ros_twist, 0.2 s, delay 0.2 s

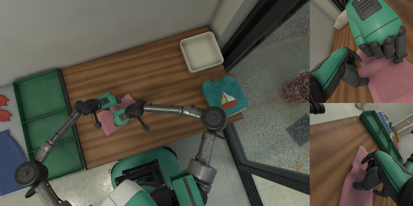R 447 -27 36, 16 3 -99, -19 98 0, 42, tips 15 7 125, 15 85 126, 6 43 72, -10 40 65, -21 39 59. L 538 0 35, 0 -2 -100, -19 98 -2, 36, tips 15 -11 125, 15 -81 126, 6 -44 72, -10 -41 64, -21 -39 58. Base. Camera 301 -155 1164, 16 -5 -99, -32 -95 0

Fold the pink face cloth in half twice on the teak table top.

right_twist: {linear: {x: 0.000, y: -0.001, z: 0.015}, angular: {x: 0.00, y: 0.00, z: 0.00}}
right_gripper: {position: 0.054}
right_thumb: {thumb_x: 0.000, thumb_y: 0.000, thumb_z: 0.000}
right_index: {index_x: 0.000, index_y: 0.000, index_z: 0.000}
right_middle: {middle_x: 0.000, middle_y: 0.000, middle_z: 0.000}
right_ring: {ring_x: 0.000, ring_y: 0.000, ring_z: 0.000}
right_little: {little_x: 0.000, little_y: 0.000, little_z: 0.000}
left_twist: {linear: {x: 0.000, y: 0.001, z: 0.015}, angular: {x: 0.00, y: 0.00, z: 0.00}}
left_gripper: {position: 0.054}
left_thumb: {thumb_x: 0.000, thumb_y: 0.017, thumb_z: 0.000}
left_index: {index_x: 0.000, index_y: -0.018, index_z: 0.000}
left_middle: {middle_x: 0.000, middle_y: 0.000, middle_z: 0.000}
left_ring: {ring_x: 0.000, ring_y: 0.000, ring_z: 0.000}
left_little: {little_x: 0.000, little_y: 0.000, little_z: 0.000}
cmd_vel: {linear: {x: 0.000, y: 0.000}, angular: {z: 0.00}}
